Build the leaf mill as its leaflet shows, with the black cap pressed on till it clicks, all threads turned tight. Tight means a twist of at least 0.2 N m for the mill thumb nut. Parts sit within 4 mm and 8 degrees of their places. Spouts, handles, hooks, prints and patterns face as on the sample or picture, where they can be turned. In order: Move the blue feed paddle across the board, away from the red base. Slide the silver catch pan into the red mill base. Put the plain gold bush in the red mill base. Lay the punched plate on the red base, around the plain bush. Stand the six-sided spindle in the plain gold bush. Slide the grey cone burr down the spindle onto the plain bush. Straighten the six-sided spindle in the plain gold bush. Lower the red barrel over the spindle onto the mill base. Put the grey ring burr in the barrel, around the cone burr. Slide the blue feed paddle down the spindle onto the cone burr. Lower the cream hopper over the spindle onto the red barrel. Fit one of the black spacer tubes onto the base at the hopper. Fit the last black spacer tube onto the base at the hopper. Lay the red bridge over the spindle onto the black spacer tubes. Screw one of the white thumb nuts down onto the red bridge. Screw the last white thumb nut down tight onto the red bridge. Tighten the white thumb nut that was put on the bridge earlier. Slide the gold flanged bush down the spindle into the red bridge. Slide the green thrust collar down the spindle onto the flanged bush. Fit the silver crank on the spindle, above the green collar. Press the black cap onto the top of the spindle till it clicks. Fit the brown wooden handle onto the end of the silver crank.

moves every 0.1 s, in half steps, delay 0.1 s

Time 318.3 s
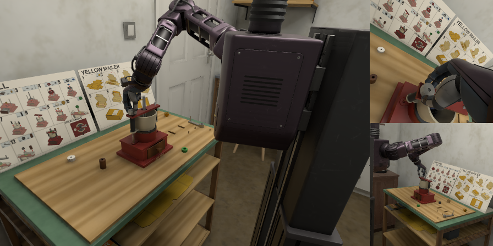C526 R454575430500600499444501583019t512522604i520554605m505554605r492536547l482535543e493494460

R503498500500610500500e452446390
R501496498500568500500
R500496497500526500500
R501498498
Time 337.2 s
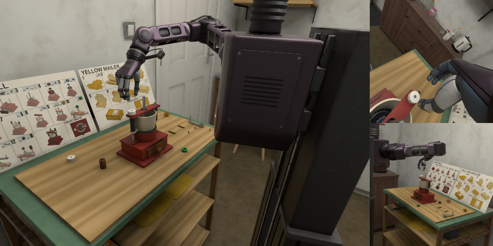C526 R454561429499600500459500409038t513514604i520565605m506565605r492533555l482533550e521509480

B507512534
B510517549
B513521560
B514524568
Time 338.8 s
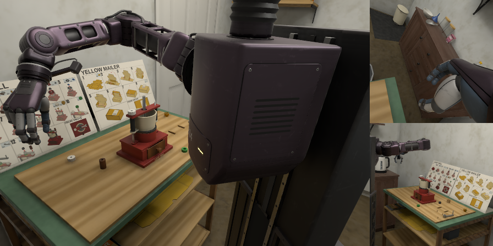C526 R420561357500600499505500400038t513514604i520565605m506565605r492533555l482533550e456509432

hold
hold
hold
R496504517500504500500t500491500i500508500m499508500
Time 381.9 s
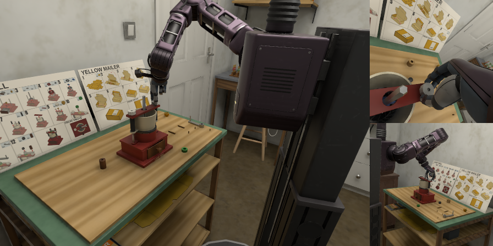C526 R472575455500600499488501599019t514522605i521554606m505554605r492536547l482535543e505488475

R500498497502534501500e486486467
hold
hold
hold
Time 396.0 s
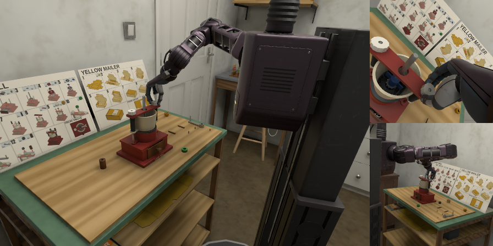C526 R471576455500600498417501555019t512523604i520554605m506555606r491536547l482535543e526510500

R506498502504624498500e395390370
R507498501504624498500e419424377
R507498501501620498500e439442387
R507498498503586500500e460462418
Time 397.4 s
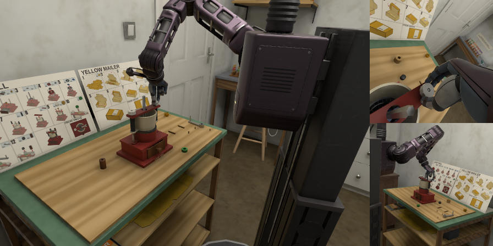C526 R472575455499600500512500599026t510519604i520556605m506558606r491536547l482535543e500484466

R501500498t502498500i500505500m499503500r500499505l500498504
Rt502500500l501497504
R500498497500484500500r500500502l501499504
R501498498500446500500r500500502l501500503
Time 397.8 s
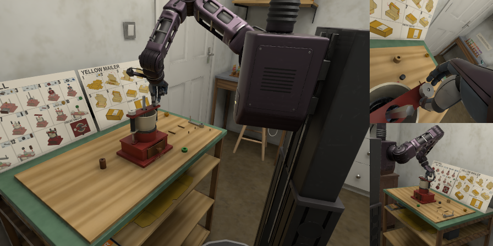C526 R472576455500600500512500599034t512516604i520562605m505563606r491534552l482533547e500484466

R501498498500412500500e534496543
R501500498500396500500r500500502e548512570
R501500498500392500500r500500502l500500501e562530590
R500500497500392500500e577542601
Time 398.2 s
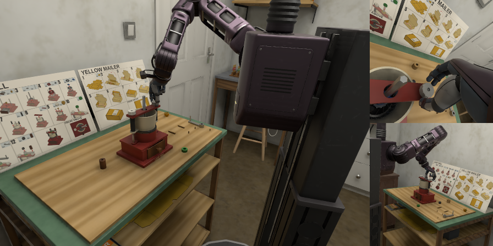C526 R472576456500600500454500589034t512516604i520562605m505563606r492534554l482533549e506484474

R501498496499392502500e594554602
R501498496499392502500e608570598
R501498496500392503500e618586593
R500500497502394501500e609590573
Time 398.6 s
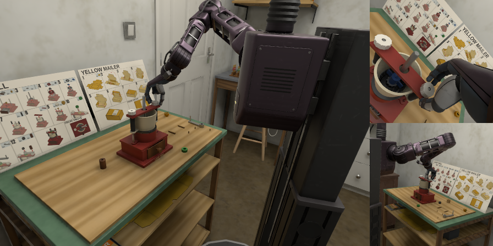C526 R472576455501600499406501534034t512516604i520562605m505563606r492534555l482533550e523494493

R500500500502398501500e589570547
R498500499500408500500
R497498497497420500500e528504508
R497498497499424502500e515506505
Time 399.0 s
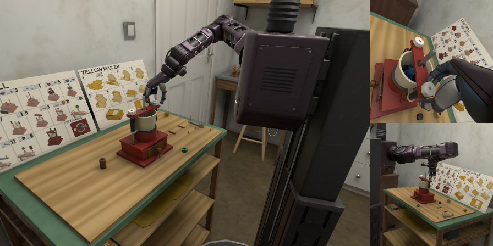C526 R472576455501600501405501468034t512516604i520562605m505563606r492534555l482533550e540507503

R498498499499426502500e508526507
R498500499502426501500e495542506
R500500497500418500500e483548504
R501500496500406500500
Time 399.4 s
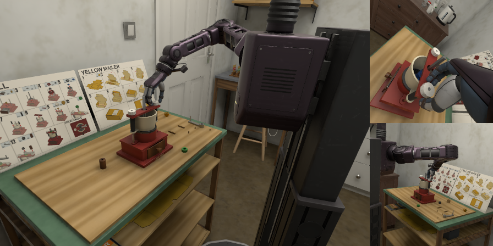C526 R471576455500600501432501426034t512516604i520562605m505563606r492534555l482533550e541511504

R501498496499412502500
R500498494499448502500
R501498496
hold
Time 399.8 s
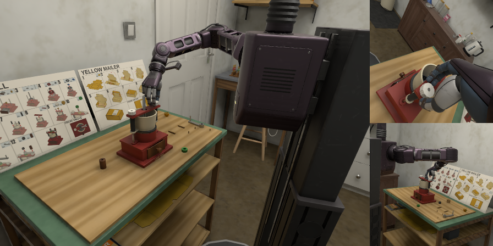C526 R471576455500600500473500404034t512516604i520562605m505563606r492534555l482533550e534516503

hold
Rt500505500i500495500m500494499
hold
Rt500505500i500495500m500494500
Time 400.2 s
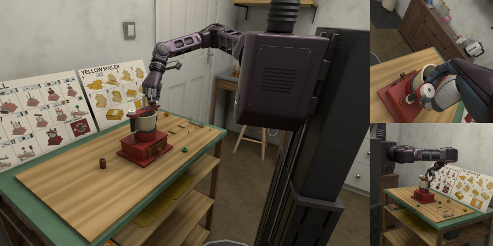C526 R472575455500600500473500404029t512518604i520560605m505560605r492534555l482533550e534516503

Rt500504500i500495500m500495500
Rt500499500i500495500m500495500
Ri500495500m500500499
Rt501505499i499498499m500498499
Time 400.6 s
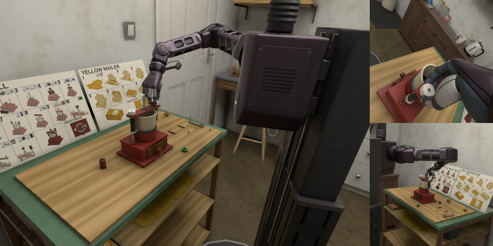C526 R471575455500600500473500404022t512520605i520555606m505555606r492534555l482533550e534516503

Rt501514497i499495498m500494498r500500499l500500499
Rt502518495i499493497m500492497r500500498l500500498
Rt501516496l501500498
Ri499492498m500492497r500500498l501500498
Rr500500498l501500498
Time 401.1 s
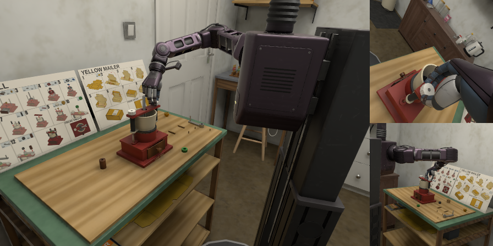C526 R471576455500600500473500404019t512522604i520554605m505554605r492534553l483533548e534516503

R501500496500504500500r500500498
R500500497500536500500
R501500498501574498500t502515496r500500498l500500498
R501500498500594500500t503518495i498492498m499492497r500500498
R501500498500596500500t506518494i498492497m499490496r500500498l500500498
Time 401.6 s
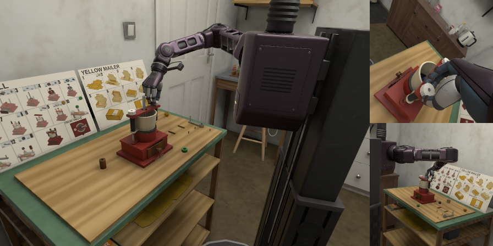C526 R472576455500600501451501413019t510523604i521553605m506555605r492534551l483533546e538515504

R500500497500592500500t509521493i498491497m499487495r500501498l500501498e526518507
R498500499500594500500t510521493e512536505
R497500503500600500500m499486494
R497498503500584503500m498485494r500501499l500501499e483522498
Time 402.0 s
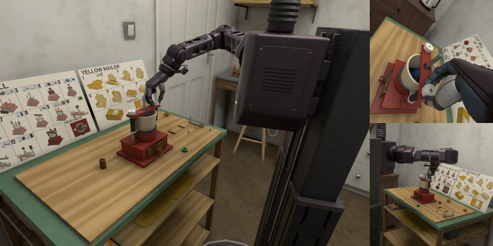C526 R472576454501600500409501458017t508524604i520551604m506556605r492535548l482534543e543518506

R497498503500548503500
hold
Rt511520493
hold
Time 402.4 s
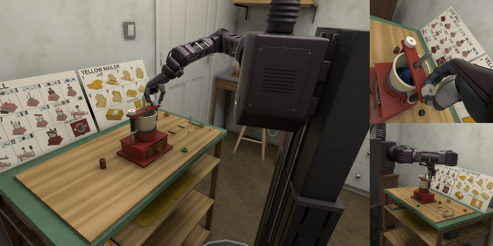C526 R472575454500600500400499494017t509524604i520551605m506556606r492536547l482535543e541521505

R499500504501506498500
R499500504501532498500
R499500504500556500500
R499498504500548500500
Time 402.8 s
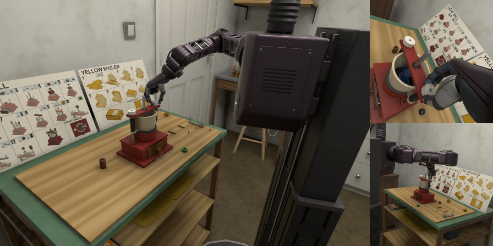C526 R472576454500600500400500501017t510524604i521551605m506556606r492536547l482535543e539521505

R499498504500524500500
Rt512521493i498494498m499484493
hold
hold
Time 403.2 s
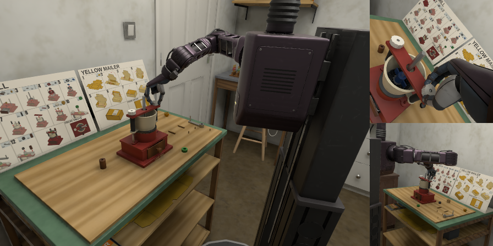C526 R471575454499600499402499521017t510524604i520551605m506556606r492536547l482535543e535521504

R502500504501526498500e475490489
R500500503501550498500e451472484
R500500503501554498500e441448476
R502500504501534498500
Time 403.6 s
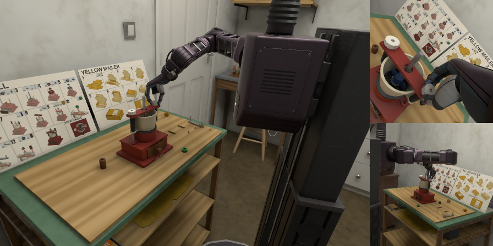C526 R471575454499600499406499535017t511524604i520551605m506556606r492536547l482535543e531519503

hold
hold
R503500503500534497500t512521492m498483492e455432466
R503500503501560496500e423392436
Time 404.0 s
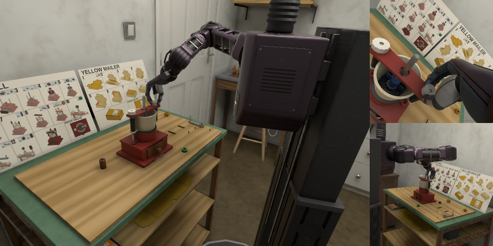C526 R471575454499600499412499548017t511524604i520551605m506556606r492536547l482535543e527514500

R503500505504552498500e439410442
R508500507504526498500t501514495m498482491
R515498507t493508498i499495499m499488496
Rt492505499i499495498
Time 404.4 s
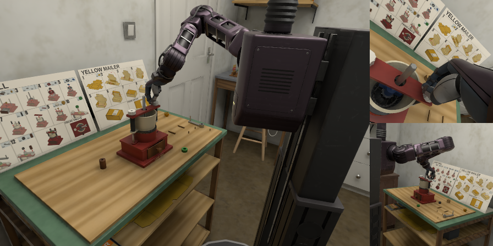C526 R469576454499600500428499570000t523539599i519547603m506553604r492536547l482535543e516500491

Rt492505499i499494498m499488496
Rt493501500i500496498m499490496l500500501
Rt493490503i501504500m499498498r500499502l501499502
Rt491477505i501513501m499508499r500499506l501499504
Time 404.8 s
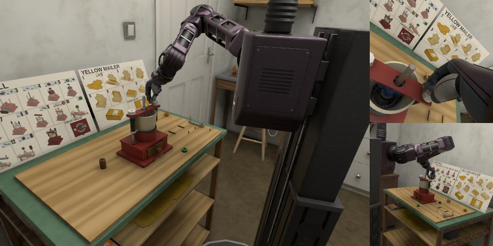C526 R469575454498600499429499570000t523542599i519548604m506553606r492536547l482535543e516499491

Rt490473506i501516502m500511500r500499505l501498506
Rt489468506i500512501m500511500
Rt487465505m500505500r500500502
Rt485468502
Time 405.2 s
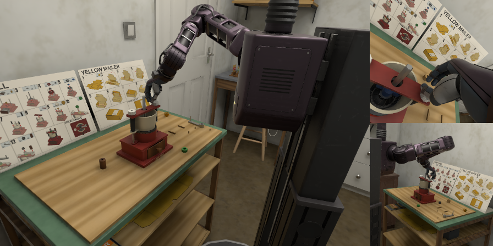C526 R470575455499600500430499571020t523531601i520563606m506564605r492534553l483533548e516499491

Rt493493500r500500502l500500501
Rt499506500
Rt503510500
Rt503507500
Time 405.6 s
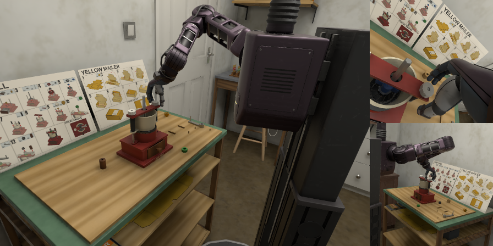C526 R472576455500600500430500571045t510507604i520564605m505565605r492534555l482533550e516499491

hold
hold
hold
R500498497500492500500
R500498497500456500500
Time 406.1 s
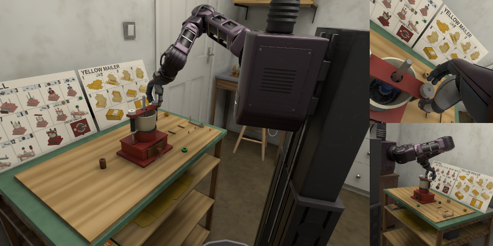C526 R471576455500600500430500571039t513513604i520564605m505565605r492534555l482533550e516499491

R501500496500414500500e584534556
R503500497500388500500e616566574
R503498500500384500500e617578561
R502498501500390500500
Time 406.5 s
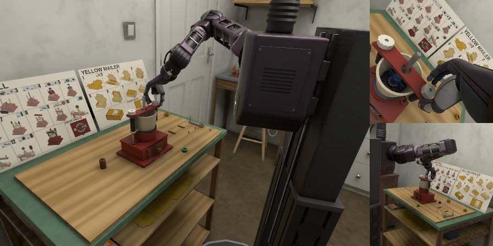C526 R471576455501600500405501530038t513513604i520564605m505565605r492534555l482533550e529505500

R500500497499398502500
R498498496499404502500
R497498497500410503500e510508503
R498498499500414503500e497526503
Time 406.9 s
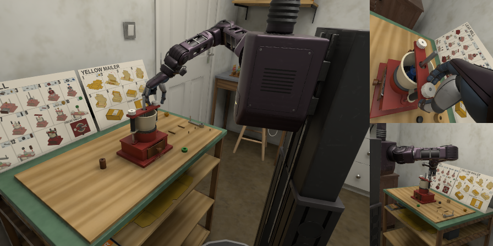C526 R472576455501600500408501460038t513513604i520564605m505565605r492534555l482533550e542511505

R501500498500412500500e487536502
R503500497500404500500
R501498496499396502500
R500498494499388502500
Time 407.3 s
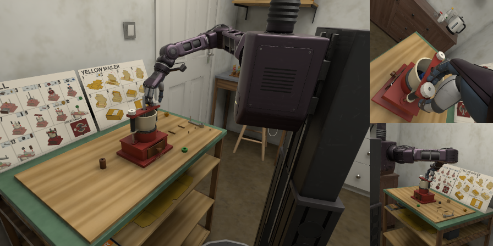C526 R472576455501600501447501415038t513513604i520564605m505565605r492534555l482533550e539516505

R500500494500384500500
R501500496500382500500e409494461
R503488497500406500500e426472463
R503470497500450500500e463456476
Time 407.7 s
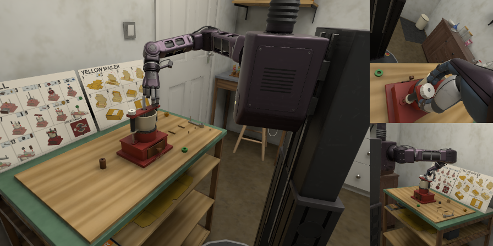C526 R472576455500600500523500403038t513514604i520564605m505565605r492534555l482533550e523518499

R503452497e492462491
R503440500e505462497
R503440500e507458495
R501452498e504458493
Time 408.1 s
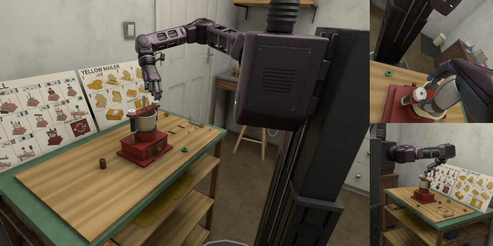C526 R472568455500600499544500410038t513514604i520564605m505565605r492534555l482533550e519510496

R501470496e502472494
hold
R501496498
hold
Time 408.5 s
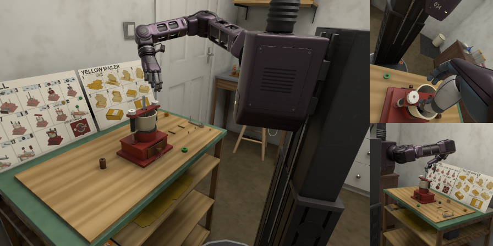C526 R472561455500600500543500410038t513514604i520564605m505565605r492534555l482533550e520504495

hold
R489492480
R474486457t500506500i500497500m500498500
R455490430t500501500i501500500m500500501
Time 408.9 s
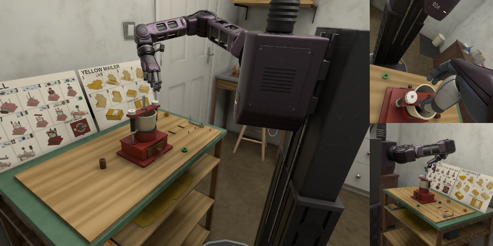C526 R470560453500600500543500410038t513514604i520564605m505565605r492534555l482533550e519504495

R444500412t500507499i500496499m500496499l500500499e429494447
R438514407t500499500i500501500m500499500l500501500e424498438
R444522412t500498500l500501500e430506437
R460526434m500501501l500500501e448514453
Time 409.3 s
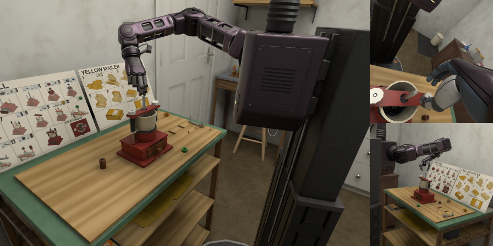C526 R459561437500600500544500410032t513518604i520562605m505562605r492534555l482533550e506503485

R476526458m500501500e468516470
R490516481
hold
hold
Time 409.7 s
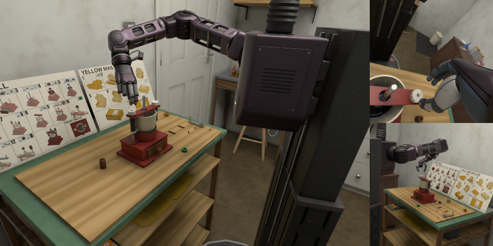C526 R454565429500600500543500410036t513515604i520564605m505563605r492534555l482533550e498505477

hold
R501516498t500503500i500499500m500499500l500500499
R501532498t501509499i500496499m500496499r500500499l500500498
R501540498t500504500i500498500m500498500r500499500l500500499
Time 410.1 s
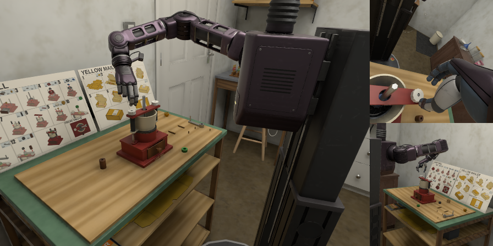C526 R454567429500600500543500410034t513516604i520563605m505563605r492534555l482533550e498506478

R501536498t500498500m500500501l500500501
R501532498i500501501m500501501
R503526497
hold
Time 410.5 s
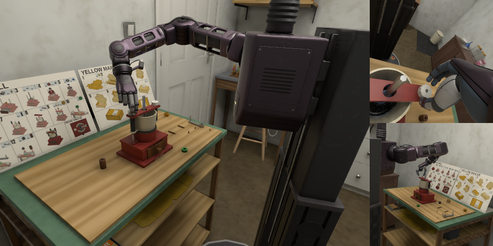C526 R454574430500600500543500410032t513517604i520562605m505562606r492533555l482533550e497510478

R503504497
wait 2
Rt500505501i500494500m500494500
hold
Rt500505500i500493499m500494499
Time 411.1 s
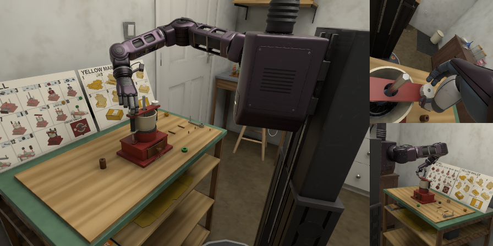C526 R454575429500600500543500410031t513517604i520561606m505561606r492533555l482533550e497511478

Rt500506500i500493500m500494500
Rt500501500m500495500
Rt500505499i500498499m500498499
Rt501514496i499495498m500495497r500501499l500500498
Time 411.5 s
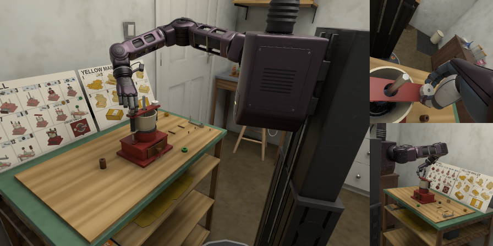C526 R454575429500600500543500410021t513520605i520554606m505555606r492533555l482533550e497511478

Rt502523492i498492496m499492495r500500497l501500498
R500500497500518500500t502523492i498490497m499490496
R501500496500552500500t502523492i498489496m499488495r500500498l501501498e530506536
R501498496500578500500m500488496r500500498l501500498
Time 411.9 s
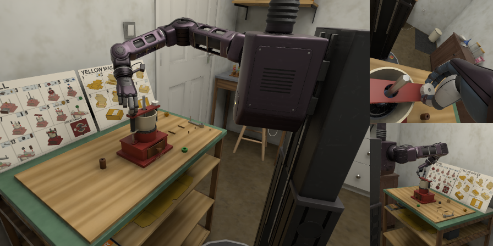C526 R454576430500600500536500407019t512523604i520554605m505555605r492533553l483533548e498511478

R500498497500590500500t504522492r500500498l500500498
R498498496500592500500t507522492r500500498l500500498
R498498499500594500500e543460527
R500498497499584502500t510522492r500500498l500500498e531460513
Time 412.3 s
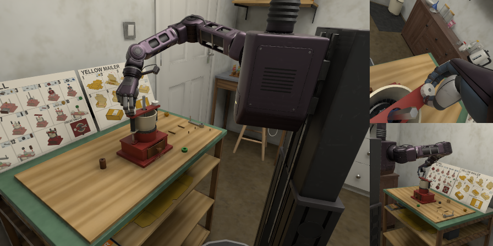C526 R454576429500600500476501403017t508524604i520553605m506554605r492534550l482533546e506509487

R500498497499568502500
R500498497500554500500e501436477
R498498496500550500500t512522493i498489497m499488495r499501499l500501499e489418454
R500498497500536500500
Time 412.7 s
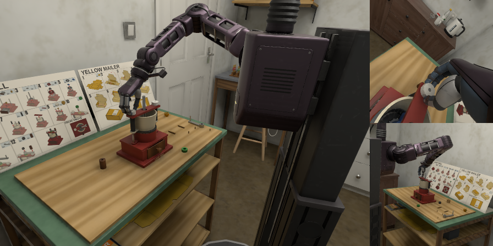C526 R454576429500600500437500423017t507524604i520553605m506554605r492533549l482533544e510499487

R501498498498518499500t514523492l500501499
hold
Rt516523491r500501499l500501499
hold
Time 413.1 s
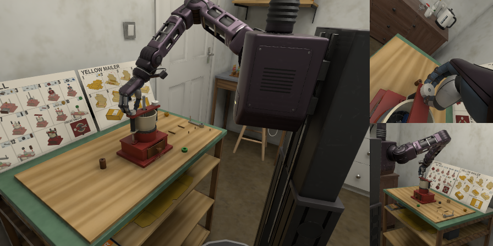C526 R454576429500600499428499430017t507524604i521552605m506554605r491534548l482534543e509491481

R501498498503506500500e498492493
R503500497501518498500t516523492i497489496r500501499e500496497
R503500497501532498500
R503498497500538500500e513546537
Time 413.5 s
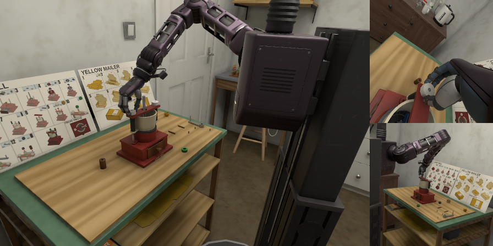C526 R454576429500600500424500435017t508524604i520553605m506554605r492536547l482535543e508490481

R501498498499538502500
R501498498499528502500
hold
hold
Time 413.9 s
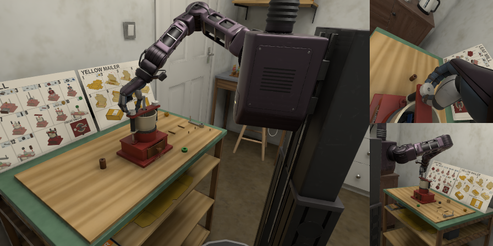C526 R454576430500600499412500453018t510523604i520554605m505554605r492536547l482535543e510497486

hold
R503500497501532498500e500540516
R501498496500558500500
R501498498499552502500
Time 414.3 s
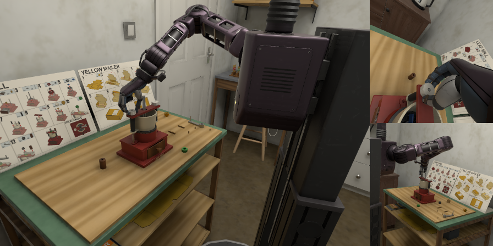C526 R454576430501600500407500464018t509523604i520553605m505554605r492536547l482535543e510500487

hold
hold
Ri498487495m499488494
hold
R503498497503520500500
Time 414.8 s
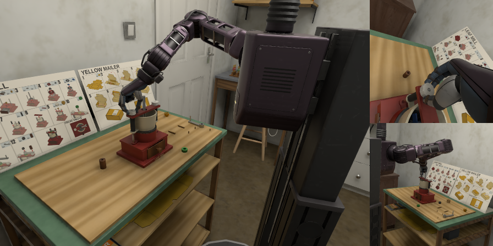C526 R454576430500600499402499479017t508523604i521553605m506554605r492536547l482535543e509504488

R503498497501548498500
R503498497500556500500
R503498497500536500500
hold
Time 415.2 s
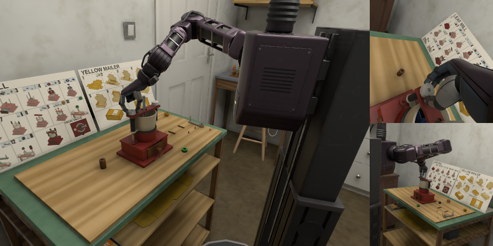C526 R454576430500600500400500505017t505524604i521552605m506555605r492536547l482535543e506505486

hold
Rt513518495i497490497m499490496
Rt505506499i498497499m500497499
Rt500499500i500501500m500501500
Rt501496500i500503500m501503500
Rt501494500i500505500m501505500
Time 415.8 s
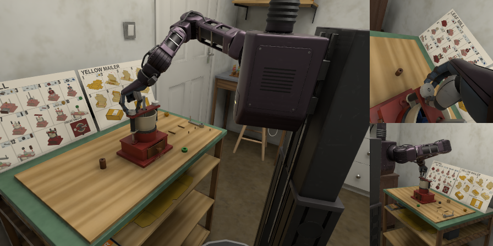C526 R454576430500600500400500507018t504524603i522553605m505555605r492536547l482535543e505505485

Rt506489501i500511500m500511500r500499503l500499503
Rt506491501i498511500m500509500
Rt506495501i498506500m500504500r500499506l501498505
Rt503500500r500499503l500500503
